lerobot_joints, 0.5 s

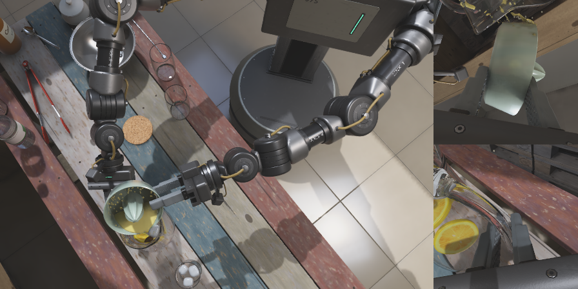R joints -64 133 38 76 -4 4 -64, 782 -430 100, 83 24 -50, 29 -96 1, 14. L joints 85 -22 -64 36 -12 -6 17, 731 -311 251, 59 -81 -1, 55 39 74, 42. Torso joints 573. Camera 787 -155 1073, -25 -6 -97, -25 97 0
{"right_j1.pos": -63.7, "right_j2.pos": 133.2, "right_j3.pos": 37.6, "right_j4.pos": 76.0, "right_j5.pos": -3.5, "right_j6.pos": 3.5, "right_j7.pos": -64.0, "right_grip.pos": 12, "left_j1.pos": 85.5, "left_j2.pos": -21.8, "left_j3.pos": -63.9, "left_j4.pos": 36.1, "left_j5.pos": -11.8, "left_j6.pos": -5.5, "left_j7.pos": 17.2, "left_grip.pos": 38, "t1.pos": 573.0}

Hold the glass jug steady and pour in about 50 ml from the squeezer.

{"right_j1.pos": -63.7, "right_j2.pos": 133.1, "right_j3.pos": 37.7, "right_j4.pos": 76.0, "right_j5.pos": -3.5, "right_j6.pos": 3.8, "right_j7.pos": -63.7, "right_grip.pos": 6, "left_j1.pos": 84.4, "left_j2.pos": -22.6, "left_j3.pos": -59.8, "left_j4.pos": 35.7, "left_j5.pos": -11.5, "left_j6.pos": -7.9, "left_j7.pos": 21.4, "left_grip.pos": 29, "t1.pos": 573.1}
